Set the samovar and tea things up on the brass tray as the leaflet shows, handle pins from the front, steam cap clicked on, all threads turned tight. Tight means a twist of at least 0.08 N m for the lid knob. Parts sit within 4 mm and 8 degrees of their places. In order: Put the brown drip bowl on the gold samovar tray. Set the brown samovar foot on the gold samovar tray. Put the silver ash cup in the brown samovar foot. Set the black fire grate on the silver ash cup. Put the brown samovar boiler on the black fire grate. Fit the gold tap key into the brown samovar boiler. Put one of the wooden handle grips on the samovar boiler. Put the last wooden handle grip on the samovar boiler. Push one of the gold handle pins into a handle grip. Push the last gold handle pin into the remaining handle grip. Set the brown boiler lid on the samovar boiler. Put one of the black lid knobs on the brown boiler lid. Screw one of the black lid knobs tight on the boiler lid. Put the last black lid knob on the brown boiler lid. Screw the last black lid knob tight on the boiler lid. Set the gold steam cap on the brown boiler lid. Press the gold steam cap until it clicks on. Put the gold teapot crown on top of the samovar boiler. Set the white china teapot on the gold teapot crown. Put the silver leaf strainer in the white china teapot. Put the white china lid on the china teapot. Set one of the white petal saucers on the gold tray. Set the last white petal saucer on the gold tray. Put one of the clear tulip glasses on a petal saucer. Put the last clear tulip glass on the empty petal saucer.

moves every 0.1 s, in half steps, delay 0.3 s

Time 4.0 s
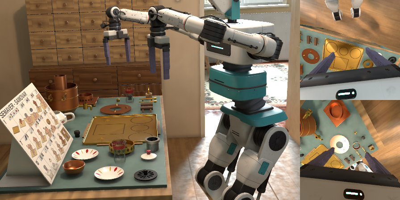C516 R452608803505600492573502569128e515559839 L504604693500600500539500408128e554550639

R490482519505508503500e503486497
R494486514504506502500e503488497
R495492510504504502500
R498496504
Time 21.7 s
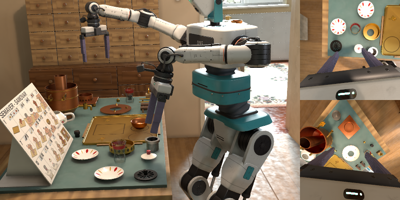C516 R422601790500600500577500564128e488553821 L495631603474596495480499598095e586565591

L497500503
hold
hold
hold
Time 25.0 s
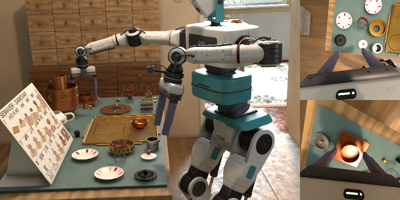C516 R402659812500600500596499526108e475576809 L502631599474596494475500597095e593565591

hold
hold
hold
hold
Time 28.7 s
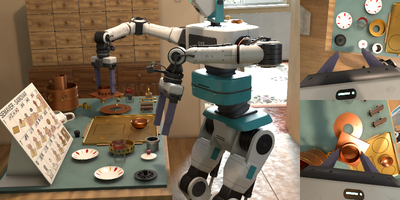C516 R438634752499600500580501440080e480562815 L502631599474596494475500597095e593565591

R507520408500532500500e469486423
R508528404500534500500
R511532407499536501500
R512532417499532501500
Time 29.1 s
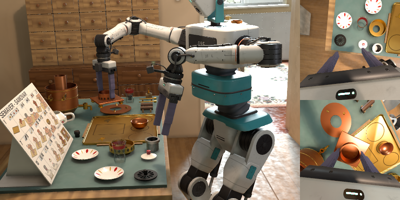C516 R440637735500600500566500425080e475560804 L502631599474596494475500597095e593565591

R510530427499528501500
R509530435500526500500
R509528441500524500500
R510524448499522501500
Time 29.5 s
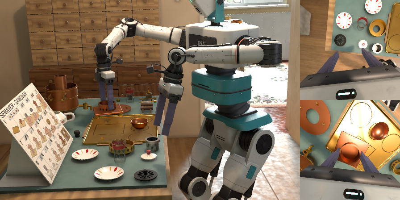C516 R442645716500600500545500411080e469560786 L502631599474596494475500597095e593565591

R508518458499518501500
R504508478
R502500493500502500500
hold
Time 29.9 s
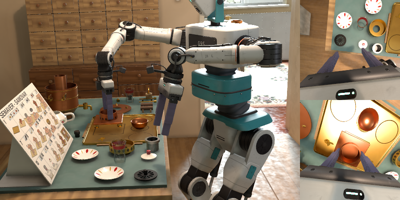C516 R445652704500600500528500404080e467563774 L502631599474596494475500597095e593565591

hold
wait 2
R501508501500498500500
R501520501500496500500
R500522503
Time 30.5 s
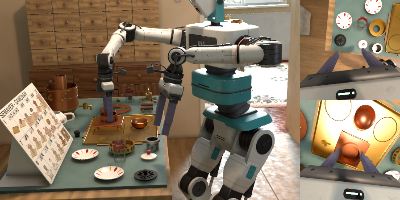C516 R445653702500600500525500403080e467564771 L502631599474596494475500597095e593565591

R500516500499500501520
hold
R503500500500500500500
hold
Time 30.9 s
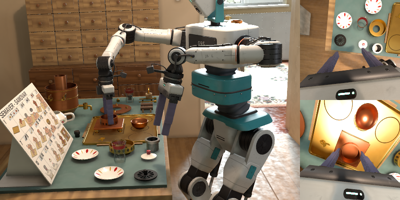C516 R445656702500600500527500404080e467566770 L502631599474596494475500597095e593565591

hold
R499500501
hold
hold
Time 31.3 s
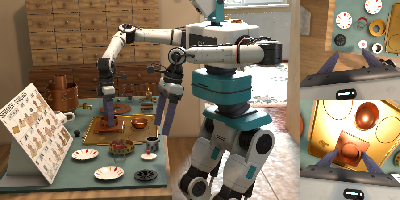C516 R445657702500600500527500404100e467566770 L502631599474596494475500597095e593565591

hold
R500474500e503480500
R500446503500500503460
R492428518498500510460
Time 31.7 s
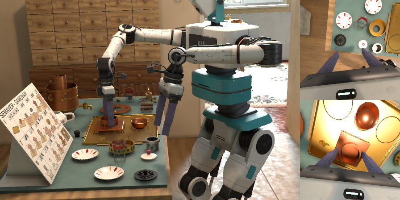C516 R445657702500600500527500404100e467566770 L502631599474596494475500597095e593565591

R482424540496500517460
R470426559495500518500
R459432571496500517460
R453440580496500514466
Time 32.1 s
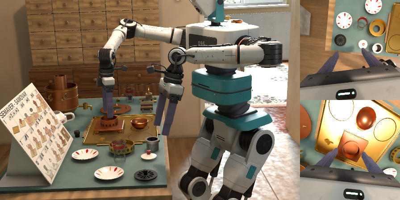C516 R443646705495600498527500404094e468560774 L502631599474596494475499597095e593565591

R452446581498502513500
R449452584498502513500
R448460586498500510500e527502570
R448468589498500510500e529506565
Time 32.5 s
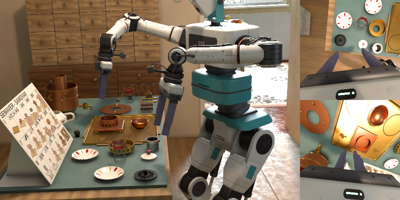C516 R434631721482598494527499404027e472554792 L502631599474596494475499597095e593565591

R445472592498500510500e529510560
R444476593500500508500
R444480593500502508500
R445486592498502510500
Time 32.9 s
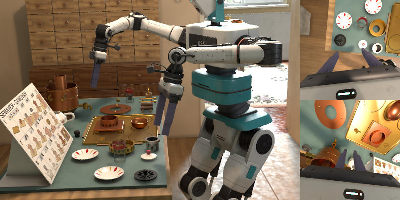C516 R423623739474596492526499404027e478555808 L502631599474596494475499597095e593565591

R444490593500500508500
R444492593498500507500
R444494593498500507500
R444500593500500508500
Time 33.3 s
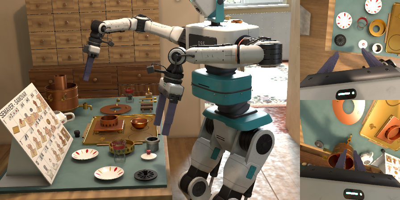C516 R411619760468594491526499403027e484559819 L502631599474596494475499597095e593565591

R443506592500502508500e509512513
R440516589498502510500e509508510
R437528586499500511500
R439542579498500513500
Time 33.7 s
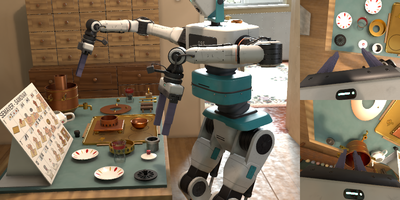C516 R399618780463592490526500404027e488564825 L502631599474596494475499597095e593565591

R439554570498502513500
R440566559498502513500
R444576545498500513500
R449588533498500513500
